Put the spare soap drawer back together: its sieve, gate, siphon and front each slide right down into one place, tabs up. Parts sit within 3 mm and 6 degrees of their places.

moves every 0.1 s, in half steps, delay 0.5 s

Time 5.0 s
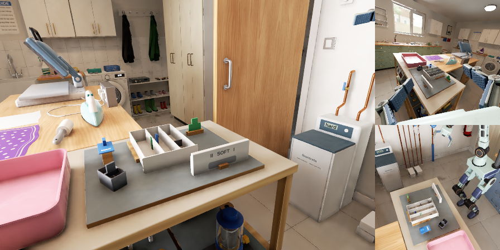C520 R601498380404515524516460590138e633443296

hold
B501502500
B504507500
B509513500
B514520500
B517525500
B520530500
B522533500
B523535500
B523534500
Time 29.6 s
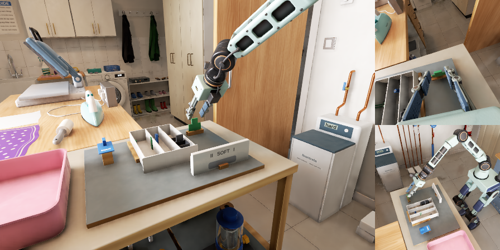C520 R505563443472576559591500543044e575466344

R500500498500500500460
R500500500500500500460
R500500500500500500460
R500500500500500500467
hold
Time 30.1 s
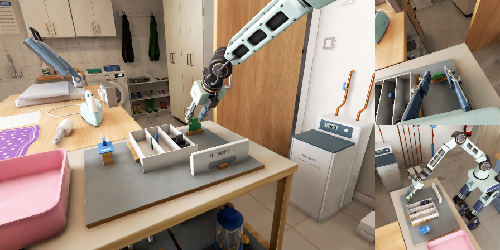C520 R504567446472576559590500543044e573469346

hold
hold
hold
R500480500
R500458500
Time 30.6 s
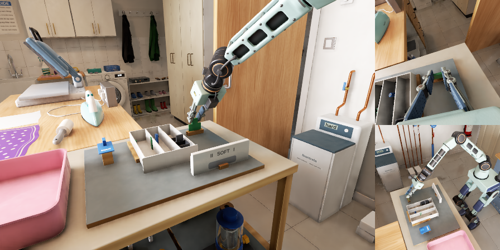C520 R504566446472576559590500543025e573469346

R500440498
R496434496
R481432485
R464440472
R443462454
R427486443
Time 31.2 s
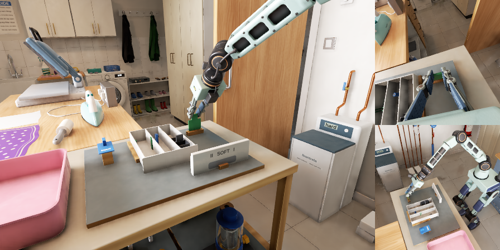C520 R504559446472576559591500542025e576467344

R420498437
R420500437
R420500435
R422502437
R422502437
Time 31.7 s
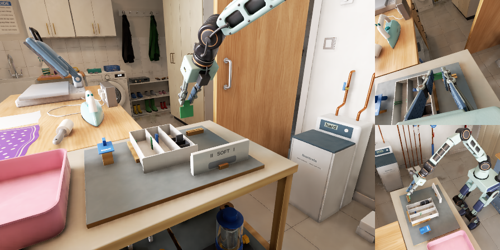C520 R495546438472576559591500543025e574463340

R429502443
R439504450
R452510461
R471518478
R487522489
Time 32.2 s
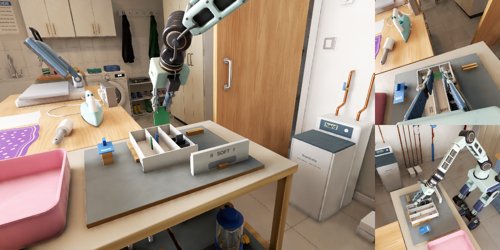C520 R474547420472576559591500542025e561460333

R496520498
R498512498
R500508500
R502506500
hold
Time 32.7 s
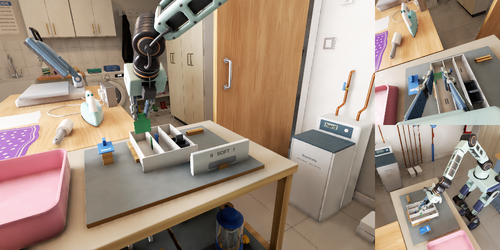C520 R461549410472576559591500542025e552461331

hold
hold
R500502502
R500506502498500498500
R500510502
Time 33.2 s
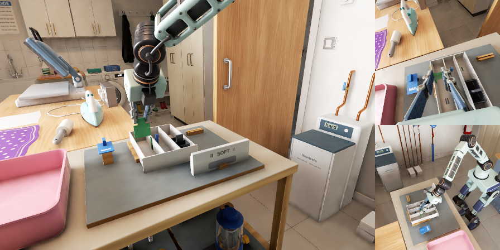C520 R461552410472576559590500543025e551462332

R500512502
R500512500
R500512500
R500512500
R500510500
R500510500
R500510500
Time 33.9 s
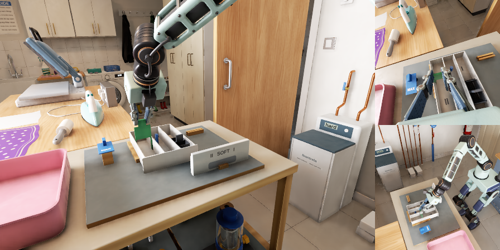C520 R461554410473576558590500543025e550463333

R500512500
R500512500
R500512500
R500512500
R500512500
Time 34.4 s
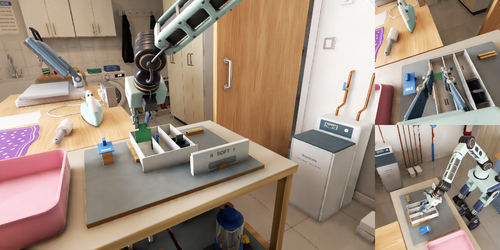C520 R461557410473576558590500543025e549463334

R500512500
R500510500
R500510500
R500510500
R500512500
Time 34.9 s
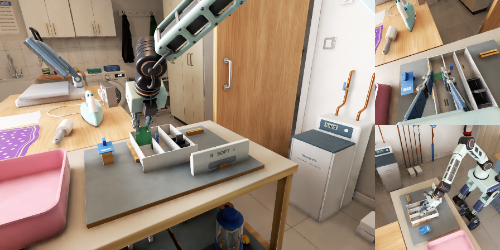C520 R461560410473576558590500543025e548464334

R500512500
R500512500
R500508500
R500504500
hold
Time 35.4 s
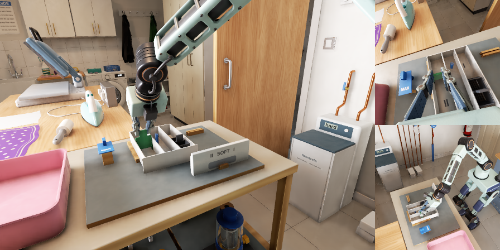C520 R461563410473577558590500543025e547465335

hold
R500502500500500500514
hold
hold
hold
hold
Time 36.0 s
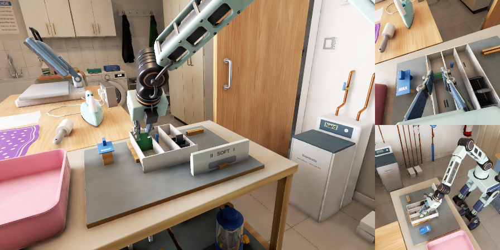C520 R461566410473576558590500543025e547466335

hold
hold
R502482494
R501462488
R491446479
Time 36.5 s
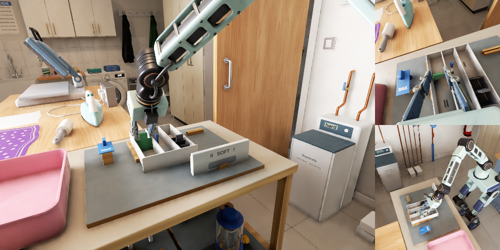C520 R461566410473576558590500543039e546466335

R474446474500500500503
R446462471
R422482465502500500503
R412494464
R418496469
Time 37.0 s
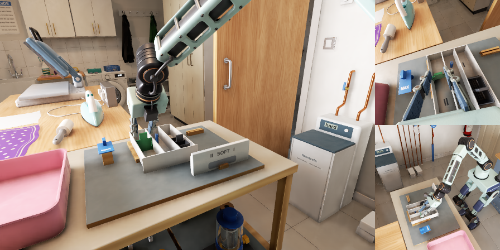C520 R461562409473576558590500543039e548464333

R431498478
R447504485
R464510496
R482514503
R492512507
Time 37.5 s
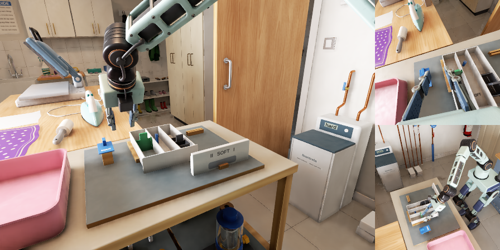C520 R446553401473576559590499543043e541466331

R496510504
R498506504
R500504502
R500502502
hold
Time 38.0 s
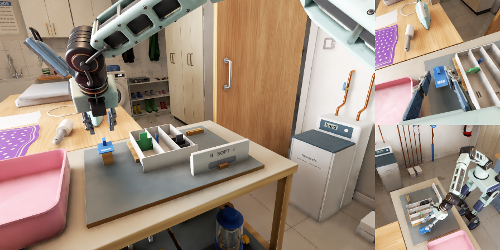C520 R433555398473576559591499542043e531472332

hold
hold
R498514508500500502491
R495528516500500502485
R493534522
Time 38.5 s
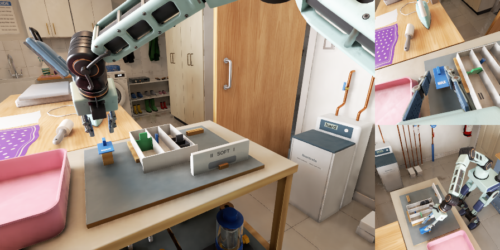C520 R432557398472576559590500543043e531474332

R491532519500498500492
R491530515
R493522516
R495514510
R498508506
hold
